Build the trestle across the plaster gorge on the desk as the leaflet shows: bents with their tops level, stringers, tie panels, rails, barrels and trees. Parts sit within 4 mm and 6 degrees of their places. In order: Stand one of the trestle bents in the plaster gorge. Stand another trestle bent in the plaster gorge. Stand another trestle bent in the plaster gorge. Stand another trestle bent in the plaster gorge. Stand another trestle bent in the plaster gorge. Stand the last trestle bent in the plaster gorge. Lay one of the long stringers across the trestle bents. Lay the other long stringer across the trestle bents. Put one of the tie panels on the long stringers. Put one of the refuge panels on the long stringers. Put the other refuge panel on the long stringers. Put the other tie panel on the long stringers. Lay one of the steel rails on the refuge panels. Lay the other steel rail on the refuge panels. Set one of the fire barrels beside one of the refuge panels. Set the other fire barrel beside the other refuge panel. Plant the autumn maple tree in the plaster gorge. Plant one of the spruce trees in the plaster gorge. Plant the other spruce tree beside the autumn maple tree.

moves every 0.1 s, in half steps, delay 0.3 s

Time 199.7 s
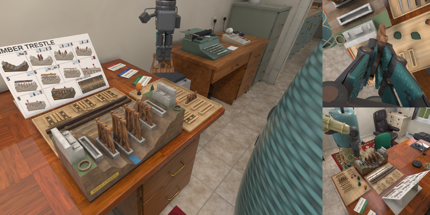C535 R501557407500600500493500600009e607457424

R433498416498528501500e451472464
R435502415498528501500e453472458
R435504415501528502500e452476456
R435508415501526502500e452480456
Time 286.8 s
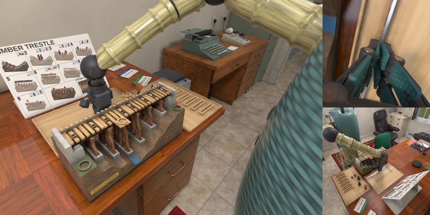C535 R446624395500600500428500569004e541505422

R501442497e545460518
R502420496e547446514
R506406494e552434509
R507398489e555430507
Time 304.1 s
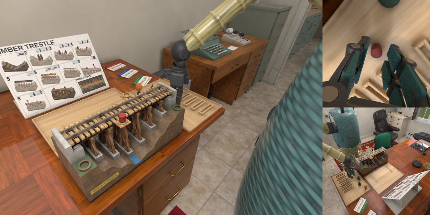C535 R522620432500600500524500597031e607483440

R500506500
hold
R499502498500502500481
hold
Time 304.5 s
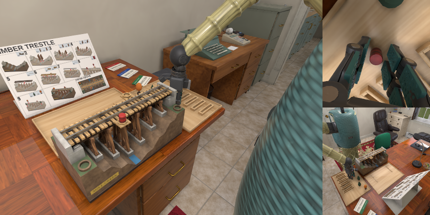C535 R522624432500600500524500597031e606484441

hold
hold
R499502498
R499502498500500500494
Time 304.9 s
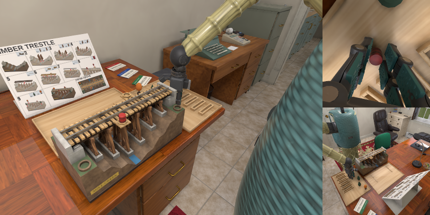C535 R522624432500600500525500597016e606484441

hold
hold
R499494498
R499484498e540496502
R499464498e549486497
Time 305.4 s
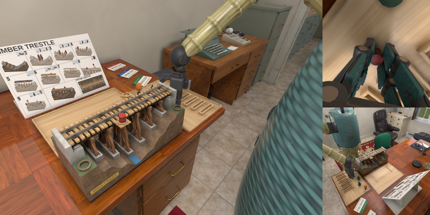C535 R522624432499600500524500597016e606484441

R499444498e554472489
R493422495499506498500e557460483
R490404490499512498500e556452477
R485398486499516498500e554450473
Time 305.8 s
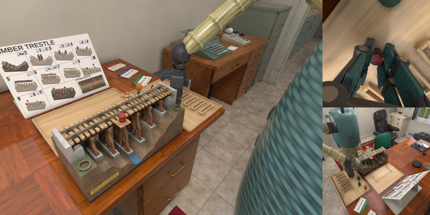C535 R522618432499600500525500597016e610481439

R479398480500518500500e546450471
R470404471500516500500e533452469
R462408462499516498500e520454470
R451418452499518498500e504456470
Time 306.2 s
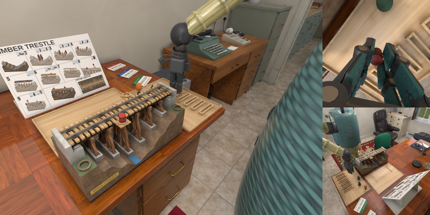C535 R520600431499600500532501595016e614472435

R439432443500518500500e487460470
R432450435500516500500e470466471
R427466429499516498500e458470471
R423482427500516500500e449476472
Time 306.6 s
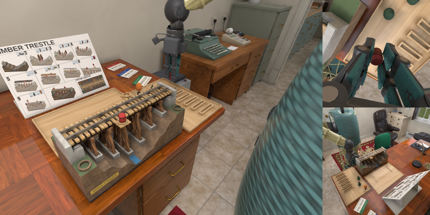C535 R511577421500600500546500589016e609458425

R421494423500516500500e446480471
R421498423498516501500e443484470
R422504425498516501500e445486469
R428510431501516502500e449490472
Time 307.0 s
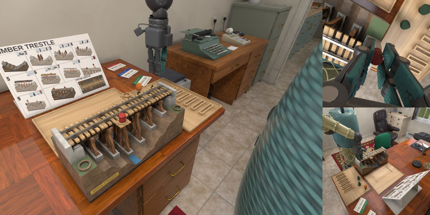C535 R495570406501600500556499583016e591452417

R437518439501514502500
R454528457498510501500
R474534476498506501500
R488528491
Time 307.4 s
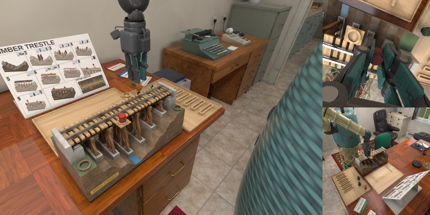C535 R479571390501600500566499575016e572451408

R496516498
R499508498
hold
hold
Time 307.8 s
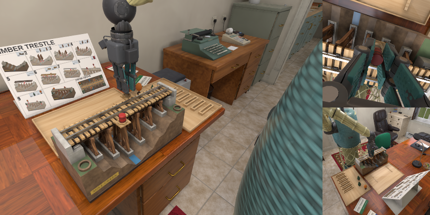C535 R474577385500600500569500572016e566452406

hold
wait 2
R500506500
R500510500
R497512499500502500500
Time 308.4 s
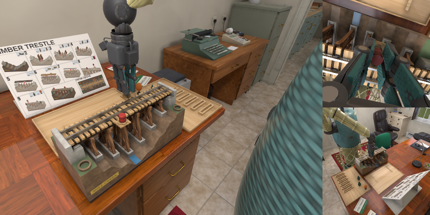C535 R474577385500600500569500572016e566453406

R497510499
R499510498
R499508498e529498513
Re531498514
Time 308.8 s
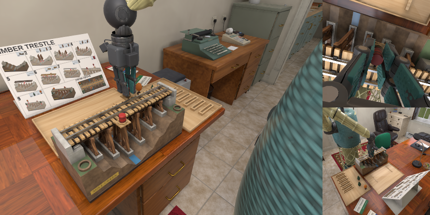C535 R474579385500600499570500572016e565453406

hold
hold
hold
R497502499502500499515
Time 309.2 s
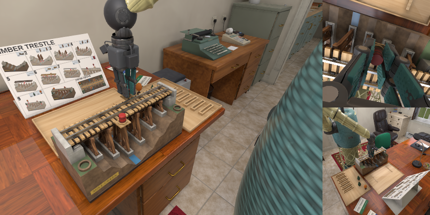C535 R474580385500600499570500572016e565454407

hold
hold
hold
hold
hold
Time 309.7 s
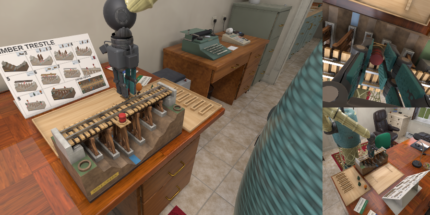C535 R474580385500600500570500572031e565453406

R499496498
R500486500
R499468503
R498456508e557482515
R498460533e563492528
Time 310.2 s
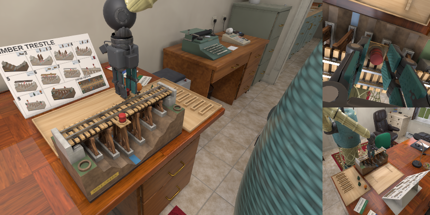C535 R474579385500600500570500572031e565453406

R500478564500500500503
R500502588
R500522599500500500505e549530553
R501536601e544538556
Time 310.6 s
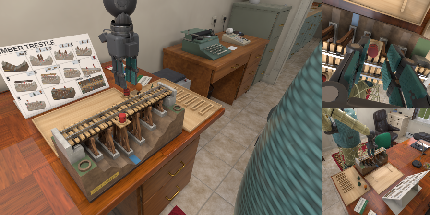C535 R474570391500600500570500572031e572452409

R501544601e539540551
R500546599e534542547
R502548598502500499505e533542545
R502548598
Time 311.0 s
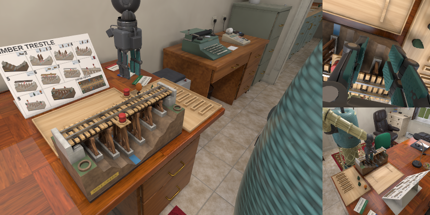C535 R475575412500600500569500572037e575461419

R501550597
R500554595e526550541
R500556592501500502504
R502558587
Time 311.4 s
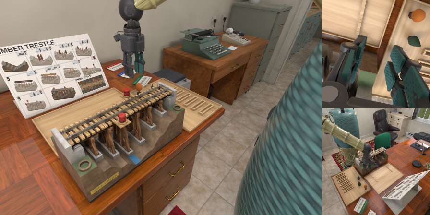C535 R475585435501600499569500572042e576472427

R500556572
R498552548
R497546527e516528519
R499532510e518516515
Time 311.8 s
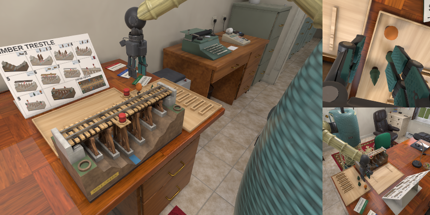C535 R476597454500600499570501572046e575484433

R498518501e519504510
Re520498507
hold
hold
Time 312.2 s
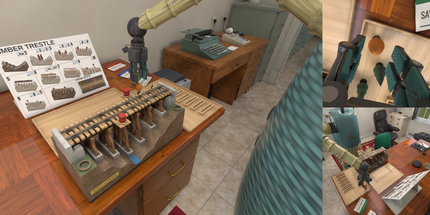C535 R476605460500600499570501572046e574489435

hold
hold
R499502498
hold
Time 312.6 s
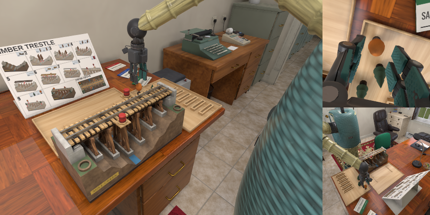C535 R475606460500600500570500572046e574489435

R500506500
R499514498
R499528498
R497540499502500499500
R497542499
